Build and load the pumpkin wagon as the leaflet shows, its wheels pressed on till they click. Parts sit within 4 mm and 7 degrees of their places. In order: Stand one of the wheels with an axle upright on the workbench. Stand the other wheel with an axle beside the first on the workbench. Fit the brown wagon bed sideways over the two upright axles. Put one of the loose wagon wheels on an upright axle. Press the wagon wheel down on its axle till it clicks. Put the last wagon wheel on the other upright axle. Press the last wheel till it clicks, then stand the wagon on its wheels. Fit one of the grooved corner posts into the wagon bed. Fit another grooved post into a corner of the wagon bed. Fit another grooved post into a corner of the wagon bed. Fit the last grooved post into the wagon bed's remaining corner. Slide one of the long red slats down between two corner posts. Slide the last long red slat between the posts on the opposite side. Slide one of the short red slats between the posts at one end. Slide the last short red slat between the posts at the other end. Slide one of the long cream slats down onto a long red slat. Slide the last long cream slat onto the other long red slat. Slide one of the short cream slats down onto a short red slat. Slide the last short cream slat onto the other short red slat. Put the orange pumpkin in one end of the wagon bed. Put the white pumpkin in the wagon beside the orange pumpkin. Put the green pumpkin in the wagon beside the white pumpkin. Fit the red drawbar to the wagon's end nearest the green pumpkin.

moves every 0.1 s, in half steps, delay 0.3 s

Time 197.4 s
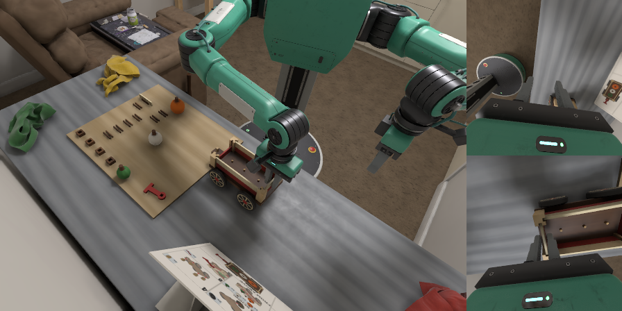C551 R534660355500600501425499566014e480605430 L595627349499600500433500425046e676593388

R431478566498526501500
R414496580499534498500
R412500581502536499500e404502565
R415500582502534499500e412500567
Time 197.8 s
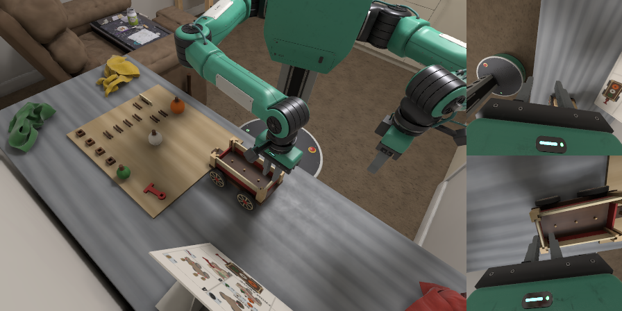C551 R529652360499600500430500572020e469601435 L595627349499600500433499425046e676593388

R417498582502534499500e415498574
R416500583502534499500e420506576
R415500582503534501500e428506580 Le496504498
R414500580501536502500
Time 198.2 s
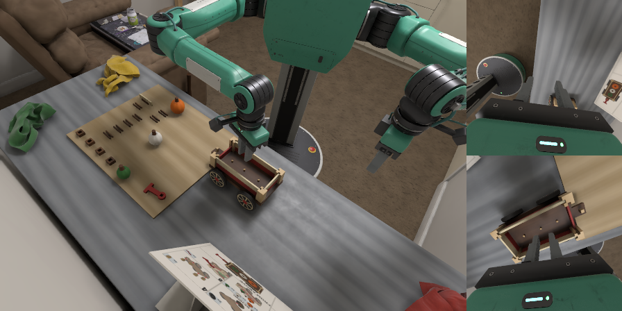C551 R511652376500600499450501587020e449601450 L595627349499600500433500425046e676594388

R415502582500536500500
R415498582502534499500
R415498582502534499500
R416498580501534502500
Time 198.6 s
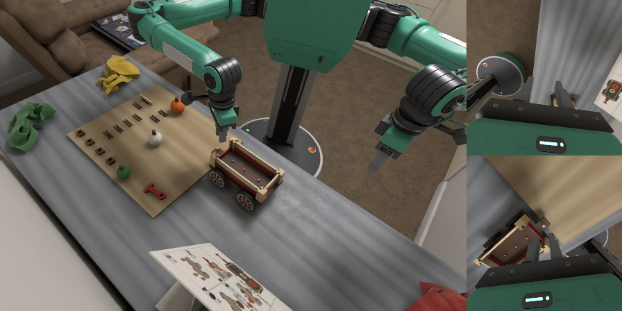C551 R493652393500600499474501597020e434602469 L594627350499600500433499425046e676594388

R416500580501534502500
R418500579502534499500
R418498579502534499500e472496604
R418498579500534500500e479496604
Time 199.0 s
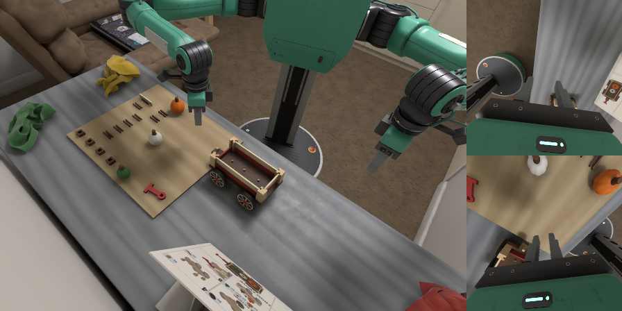C551 R476652410500600499499501600020e424603491 L594627350499600500433500425046e676594388

R418498579501534502500e485498605
R418498579501534502500e493500603
R418498579500534500500
R418500579500534500500
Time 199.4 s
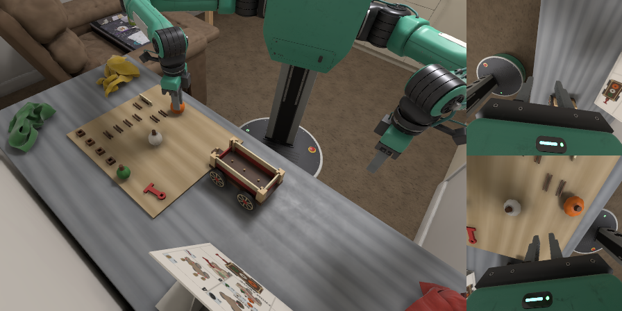C551 R460652425500600499521501598020e420602509 L594627350499600500433500425046e676594388

R418500579502534499500
R420506578502534499500
R424520573501532502500
R443550556501524502500
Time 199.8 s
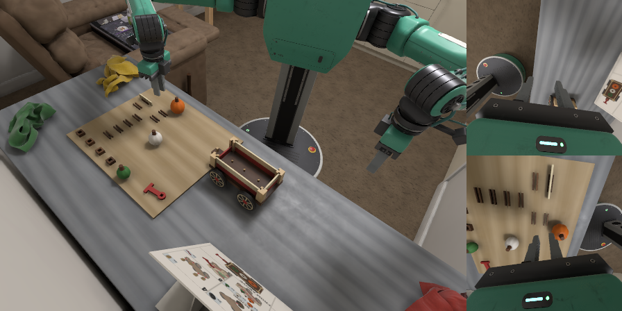C551 R440652443500600499547501588020e420602537 L594627350499600500433500425046e676594388

R463574536500516500500
R484574515
R496554505
R503528501
